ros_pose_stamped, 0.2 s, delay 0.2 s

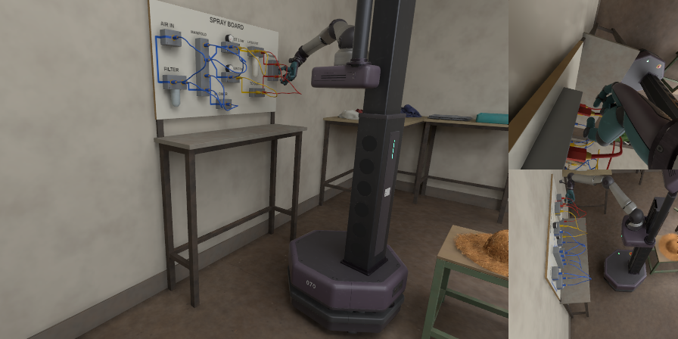R 655 -200 1073, 23 95 -21, -16 -17 -97, 12, tips 18 28 107, 18 66 108, 6 43 71, -10 41 63, -22 40 57. Base. Camera -648 1198 996, 71 -66 -25, -68 -74 2
pose: {position: {x: 0.6548, y: -0.2001, z: 1.0732}, orientation: {x: -0.764, y: 0.139, z: -0.038, w: 0.629}}
gripper: {position: 0.0120}
thumb: {thumb_x: 0.0179, thumb_y: 0.0279, thumb_z: 0.1074}
index: {index_x: 0.0177, index_y: 0.0662, index_z: 0.1079}
middle: {middle_x: 0.0063, middle_y: 0.0435, middle_z: 0.0705}
ring: {ring_x: -0.0100, ring_y: 0.0410, ring_z: 0.0630}
little: {little_x: -0.0219, little_y: 0.0398, little_z: 0.0574}
base: {forward: 0.0000, left: 0.0000, turn_left: 0.000}

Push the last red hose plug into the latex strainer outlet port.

pose: {position: {x: 0.6375, y: -0.2292, z: 1.0787}, orientation: {x: -0.765, y: 0.138, z: -0.038, w: 0.628}}
gripper: {position: 0.0110}
thumb: {thumb_x: 0.0179, thumb_y: 0.0279, thumb_z: 0.1064}
index: {index_x: 0.0172, index_y: 0.0659, index_z: 0.1079}
middle: {middle_x: 0.0064, middle_y: 0.0435, middle_z: 0.0741}
ring: {ring_x: -0.0100, ring_y: 0.0408, ring_z: 0.0661}
little: {little_x: -0.0215, little_y: 0.0395, little_z: 0.0587}
base: {forward: -0.0004, left: -0.0001, turn_left: -0.001}
